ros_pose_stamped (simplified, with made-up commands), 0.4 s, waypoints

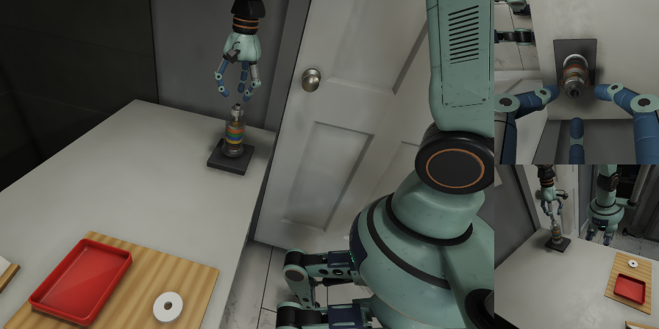R 429 -172 232, 0 1 -100, 86 -52 0, 47, tips 0 -32 146, 28 16 147, -27 16 147. Base. Camera 282 487 521, 11 -78 -62, -96 -23 13
pose: {position: {x: 0.4292, y: -0.1718, z: 0.2321}, orientation: {x: -0.871, y: -0.491, z: -0.001, w: 0.003}}
gripper: {position: 0.0473}
thumb: {thumb_x: 0.0000, thumb_y: -0.0319, thumb_z: 0.1465}
index: {index_x: 0.0276, index_y: 0.0158, index_z: 0.1466}
middle: {middle_x: -0.0270, middle_y: 0.0159, middle_z: 0.1466}
base: {forward: 0.0000, left: 0.0000, turn_left: 0.000}

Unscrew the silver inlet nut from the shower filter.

pose: {position: {x: 0.4268, y: -0.1779, z: 0.1782}, orientation: {x: -0.958, y: -0.285, z: -0.004, w: 0.001}}
gripper: {position: 0.0474}
thumb: {thumb_x: 0.0000, thumb_y: -0.0320, thumb_z: 0.1465}
index: {index_x: 0.0273, index_y: 0.0162, index_z: 0.1467}
middle: {middle_x: -0.0273, middle_y: 0.0162, middle_z: 0.1467}
base: {forward: -0.0002, left: 0.0000, turn_left: 0.000}
